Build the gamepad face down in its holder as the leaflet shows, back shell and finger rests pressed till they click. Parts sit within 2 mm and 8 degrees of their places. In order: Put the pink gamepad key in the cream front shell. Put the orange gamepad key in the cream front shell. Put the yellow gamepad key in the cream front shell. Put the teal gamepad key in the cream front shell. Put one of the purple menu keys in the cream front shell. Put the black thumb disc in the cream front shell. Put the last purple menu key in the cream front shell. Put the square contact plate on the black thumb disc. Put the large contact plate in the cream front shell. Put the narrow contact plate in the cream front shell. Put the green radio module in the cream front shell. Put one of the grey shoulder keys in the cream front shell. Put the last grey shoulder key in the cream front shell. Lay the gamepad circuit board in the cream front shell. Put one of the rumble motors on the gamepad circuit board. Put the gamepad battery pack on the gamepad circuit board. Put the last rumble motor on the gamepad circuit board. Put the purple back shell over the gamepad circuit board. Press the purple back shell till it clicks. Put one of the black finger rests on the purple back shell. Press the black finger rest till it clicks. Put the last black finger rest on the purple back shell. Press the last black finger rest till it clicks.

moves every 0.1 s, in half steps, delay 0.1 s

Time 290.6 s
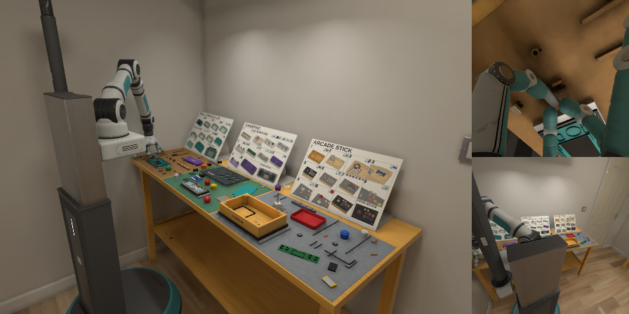C517 R356644703500600500569500427021t500481633i611464631m511515633r489515633l392465633e357502638

R499490497i499500501m498498499
R501484496
R501480496t500503498l498499498
R501476498
R499476497
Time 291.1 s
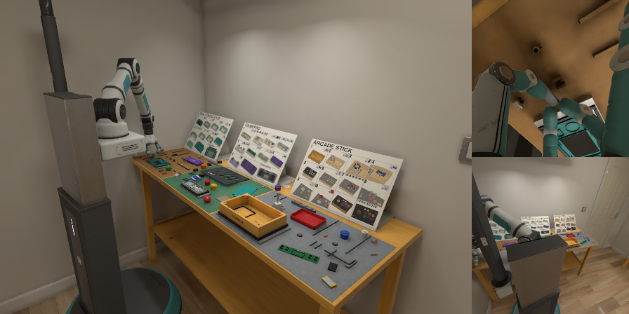C517 R356641703500600500569500427021t500481633i607465634m511515633r489515633l397466637e357500637

R499478497
R501480498
R501486498
hold
Ri499500501m498498498
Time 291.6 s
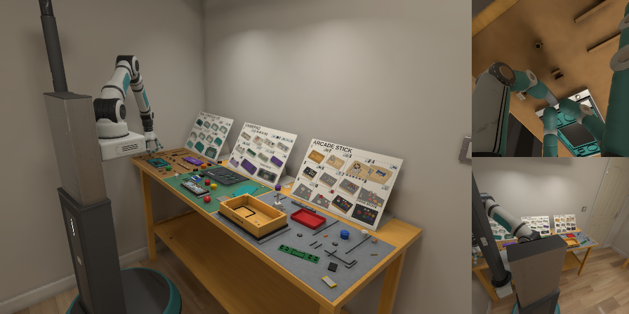C517 R356636703500600500569500427021t500481633i607465634m511515633r489515633l397466638e357497635

hold
R502498494
R512494486
R528490474
R546490456
R561492440
